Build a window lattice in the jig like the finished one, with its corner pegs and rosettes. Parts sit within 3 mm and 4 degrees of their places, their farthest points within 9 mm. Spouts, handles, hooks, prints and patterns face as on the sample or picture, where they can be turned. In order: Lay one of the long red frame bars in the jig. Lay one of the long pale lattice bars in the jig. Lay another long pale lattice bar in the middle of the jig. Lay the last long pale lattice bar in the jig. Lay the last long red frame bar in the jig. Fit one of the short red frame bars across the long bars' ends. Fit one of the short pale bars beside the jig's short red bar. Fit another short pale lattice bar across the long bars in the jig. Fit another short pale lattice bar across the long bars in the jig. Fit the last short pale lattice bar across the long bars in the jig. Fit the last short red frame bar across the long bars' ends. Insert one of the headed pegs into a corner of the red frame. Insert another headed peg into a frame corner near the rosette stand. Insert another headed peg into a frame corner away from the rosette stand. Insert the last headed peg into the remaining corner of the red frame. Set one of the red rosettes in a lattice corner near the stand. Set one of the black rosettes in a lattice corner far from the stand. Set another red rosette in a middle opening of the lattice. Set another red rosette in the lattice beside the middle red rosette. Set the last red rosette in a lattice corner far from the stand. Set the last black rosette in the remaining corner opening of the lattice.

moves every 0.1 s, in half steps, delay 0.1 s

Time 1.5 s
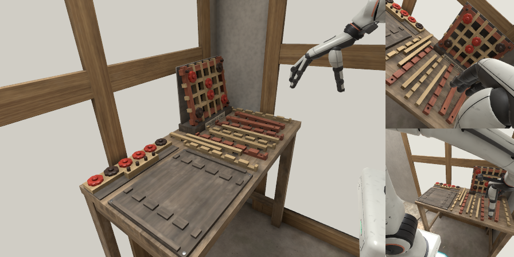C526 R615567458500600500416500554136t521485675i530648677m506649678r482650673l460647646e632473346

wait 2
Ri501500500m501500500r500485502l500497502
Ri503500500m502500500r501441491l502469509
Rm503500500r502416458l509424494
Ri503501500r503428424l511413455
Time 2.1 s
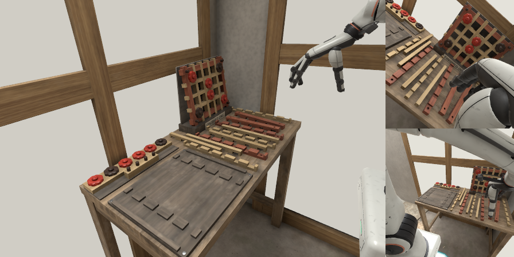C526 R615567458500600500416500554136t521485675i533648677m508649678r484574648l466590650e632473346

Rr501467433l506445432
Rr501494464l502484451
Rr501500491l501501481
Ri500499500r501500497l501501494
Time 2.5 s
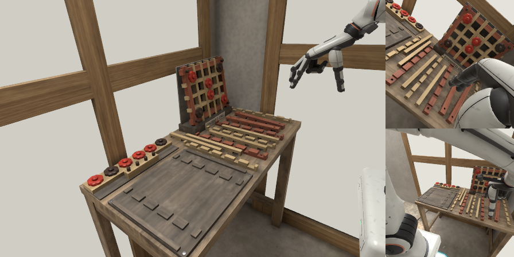C526 R615567458500600500416500554136t521484675i534648677m509649678r485557595l469555590e632473346

R500498500t500506502i500494501m500494500l501501494
R500494500t500511502i500489501m500488500l500501496
Rt500511501i500493499m500488500
Rt500511500i500496498m500488500
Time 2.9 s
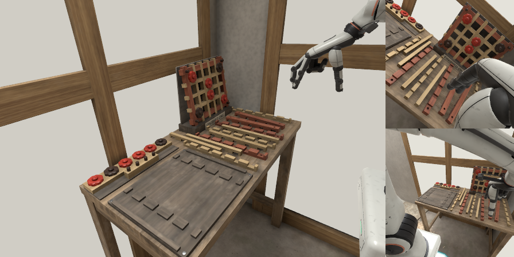C526 R615566458500600500416500554121t522494677i534635679m509639678r486557593l470555585e632473346

R499498497t500509499i500494498m500488500
Rt500511500i500489500m500488500
Rt500512500i500488500m500488500
R500500500t500512500i500487500m500488500
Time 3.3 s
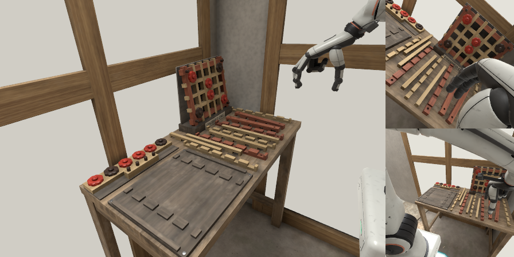C526 R615566458500600500416500554092t522509677i533623678m509622678r486557593l470555585e632473346

Rt500511500i500488500m500488500
Rt500510500i500488500m500488500
Rt500510500i500488500m500488500
Rt500510500i500488500m500488500
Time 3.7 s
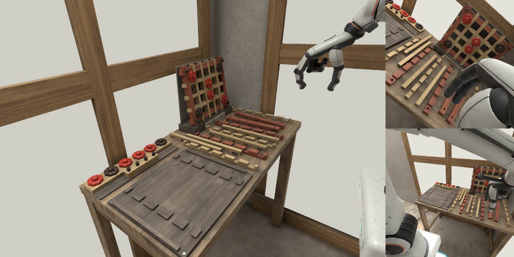C526 R615566458500600500416500554067t522520677i533610678m509609678r486557593l470555585e632473346

Rt500509500i500488500m500488500 B504495500
Rt500510500i500488500m500488500 B509487500
Rt500510500i500489500m500490500 B512483500
Rt500510500i500495500m500495500 B509488500
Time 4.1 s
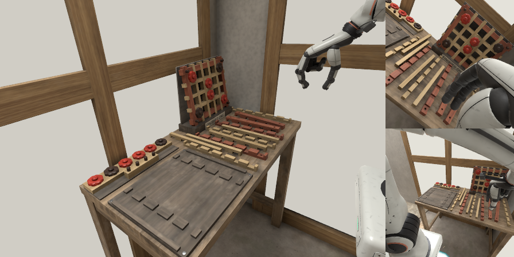C526 R615566463500600500416500554040t522532677i534594678m509594678r486557593l470555585e631473351

Rt500506500i500499500m500499500
Rt500507498i500495499m500495498r500500499l501500498
Rt500502500i500498500m500499500r500500501l501500500
Rt500503500m500499500r500500501
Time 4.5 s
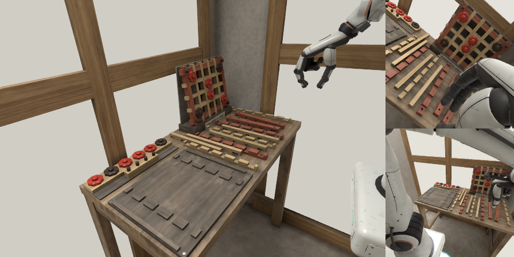C526 R615566464500600500416500554027t522541676i534590678m509589677r486557593l470555584e631473353

Rt501513497i499495498m500495498r500501498l500500498
Rt500501500i500501500m500501500r500501500l500500499
Rt500504499i500498499m500498499r500500499
Rt499494502i501503501m500504502r500500502l500500501
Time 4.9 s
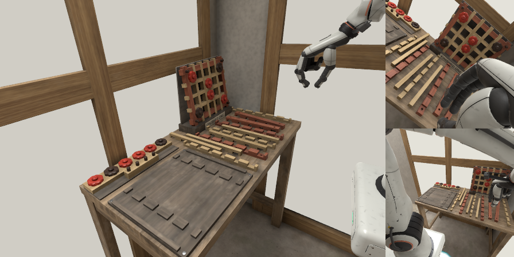C526 R615566464500600500416500554024t522544676i534589677m509589677r486557593l469555584e631473353

hold
Rr500500501
R500502500
R500512500e500512500
R499524497e500528500
R499536497e499538497
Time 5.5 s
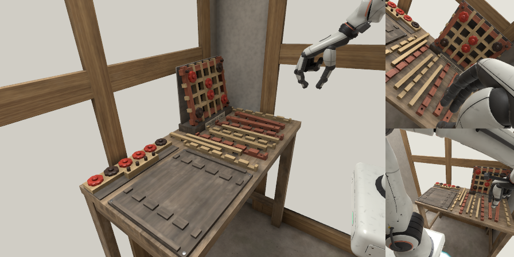C526 R615569464500600500416500554027t521542677i534590678m509591678r486557594l469556584e631476353

R500544500e500540500
R500550500e501540503
R498544499e499540502
R498540499e500540500
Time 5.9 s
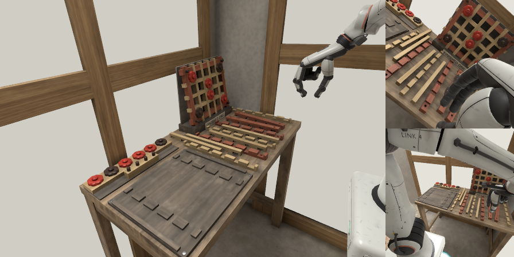C526 R615578464500600500416500554027t521542677i534590678m509591678r486557594l469556584e631485353

R500538500e500540500
R501540498e500540500
R501540498e500540500
R498538499e500540500
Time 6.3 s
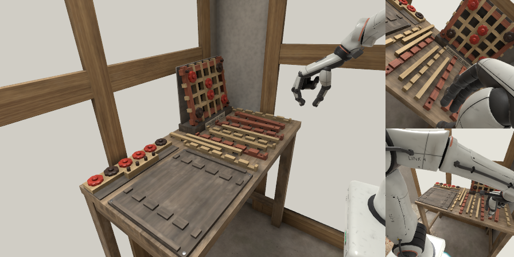C526 R615587464500600500416500554027t521542677i534590678m509591678r486557594l469556584e631493353

R498538499e500540500
R500538500e500540500
R501536498e501540498
R501536498e499540497
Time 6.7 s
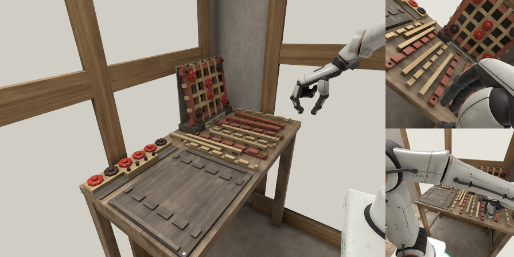C526 R615596464500600500416500554027t521542677i534590678m509591678r486557594l469556584e631502353

R500538500e500542500
R498540499e500542500
R498534499e499540497
R498522499e500536496
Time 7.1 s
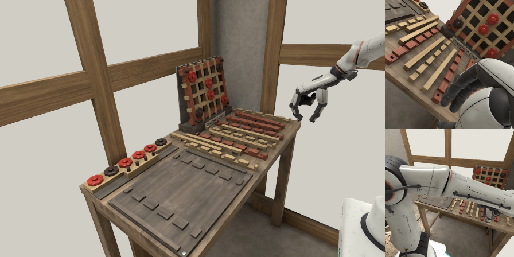C526 R615605464500600500416500554027t521542677i534590678m509591678r486557594l469556584e631511353

R500510500
hold
hold
hold
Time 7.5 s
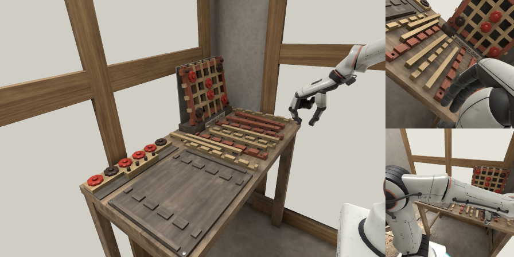C526 R615607465500600500416500554027t521542677i534590678m509591678r486557594l469556584e631514353

hold
R491500504500508500500
R481502511500516500500
R470504517500524500500
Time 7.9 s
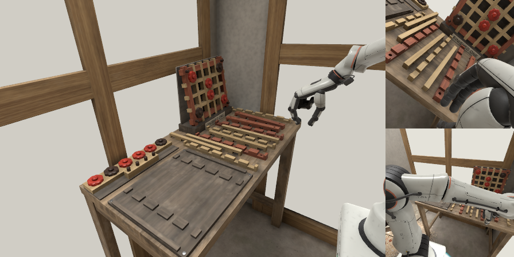C526 R613607466500600500419500559027t521542677i534590678m509591678r486557594l469556584e631514352

R464506522500530500500
R461506525501534498500
R457506527503536499500
R457506527503538499500
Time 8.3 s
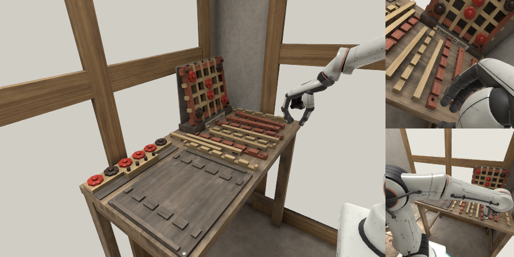C526 R605609472500600499437501577027t521542677i534590678m509591678r486557594l469556584e631514351

R458508525503538499500
R457508527503536499500
R459506526503534499500
R459506526503534499500
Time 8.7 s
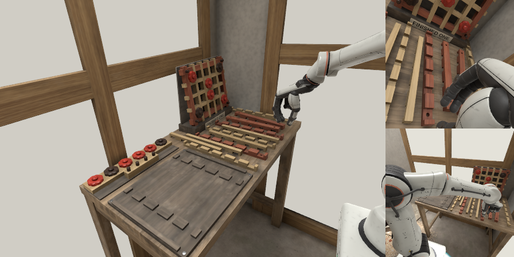C526 R595610478500600499463501593027t521542677i534590678m509591678r486557594l469556584e630514353

R459506526503534499500
R459506526503534499500
R462504526503536499500
R459504526503536499500
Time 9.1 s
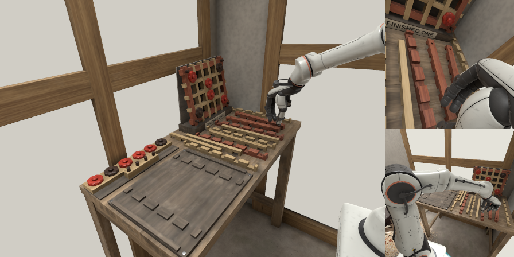C526 R586612484500600499489501599027t521542677i534590678m509591678r486557594l469556584e627514359

R457504530503536499500
R457506530501536498500
R458506528501536498500
R457506527503538499500
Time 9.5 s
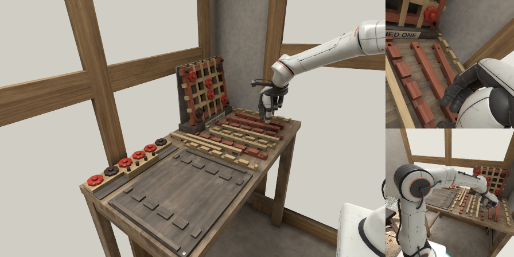C526 R578613490500600499514501599027t521542677i534590678m509591678r486557594l469556584e621516368

R457506527502538501500
R458506528500536500500
R458506528500536500500
R458508525500534500500
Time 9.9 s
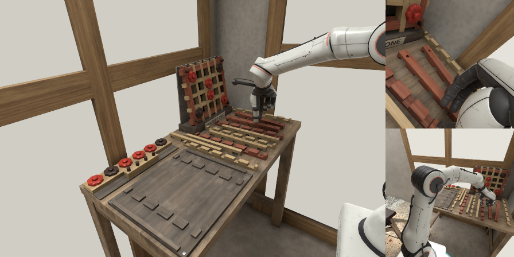C526 R568615497499600500542501591027t521542677i534590678m509591678r486557594l469556584e612521380

R462508523501530498500
R472514518501522498500
R485526509500514500500
R493524503
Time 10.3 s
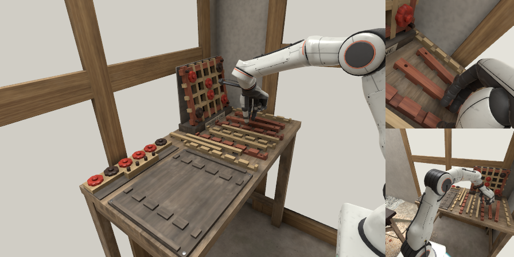C526 R562619501500600500557500582027t521542677i534590678m509591678r486557594l469556584e604528388

R500510500500502500500
hold
R501498498
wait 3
R502496497
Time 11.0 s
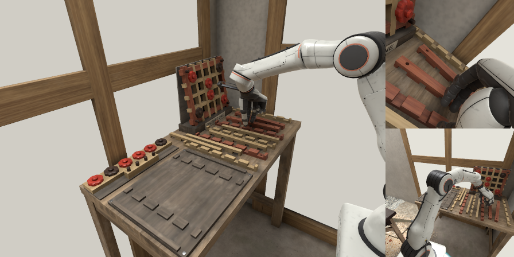C526 R561620501500600500558500581027t521542677i534590678m509591678r486557594l469556584e603528389

hold
R501496498
hold
hold
R499510494502500501500
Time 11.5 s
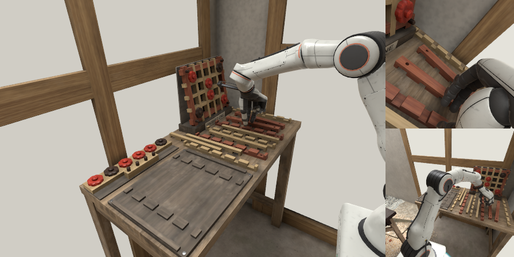C526 R561620501500600500558500581027t521542677i534590678m509591678r486557594l469556584e603528389

R495522492503498502500
R498522496
R503514502t500498500i500502500m500501500
R505510503
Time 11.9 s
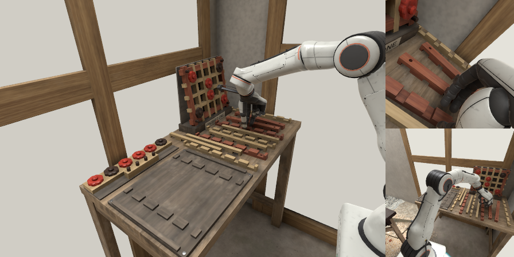C526 R561624501499600501557500582027t521542677i534590678m509591678r486557594l469556584e603528389

R504510500t500499500
R503514499
R501516498
R501510498
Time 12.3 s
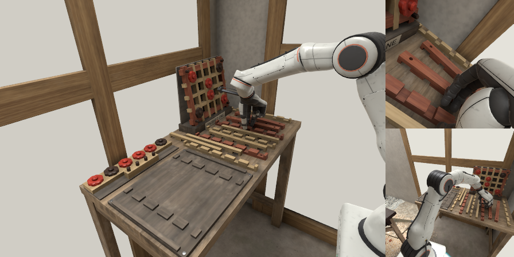C526 R561627501499600501557500582030t521541677i534592678m509592678r486557594l469556584e602529390

hold
Rm501502500
Rt500503500i500498500m500498500
Rt500505500i500496500m500496500
Rt500501500
